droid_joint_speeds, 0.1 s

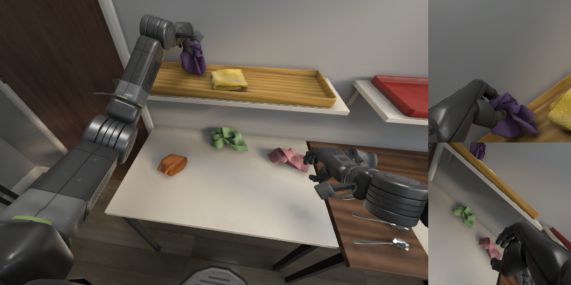R joints 101 75 -119 140 -161 54 -97, 412 -233 280, 33 6 -94, 93 16 34, 30, tips 15 24 124, 21 69 125, 4 69 125, -13 70 121, -27 71 110. L joints 73 14 -24 60 22 -55 11, 766 196 480, 57 -5 -82, -82 8 -57, 7, tips 14 -36 124, 20 -58 126, 4 -58 126, -13 -52 123, -27 -51 110. Torso joints 394. Base. Head 8 46. Camera 73 10 707, 69 10 -72, 14 -99 0

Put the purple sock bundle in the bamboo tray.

[0.00, 0.00, 0.00, 0.00, 0.00, 0.00, 0.00, 0.68, 0.000, 0.000, 0.000, 0.000, 0.000, 0.000, 0.000, 0.000, 0.000, 0.000, 0.000, 0.000, 0.000, 0.000, 0.000, -0.21, 0.09, 0.02, 0.38, -0.04, -0.14, 0.09, 1.00, 0.000, 0.000, 0.000, 0.000, 0.000, 0.000, 0.000, 0.000, 0.000, 0.000, 0.000, 0.000, 0.000, 0.000, 0.000, 0.000, 0.000, 0.000, 0.00, 0.00, 0.00]
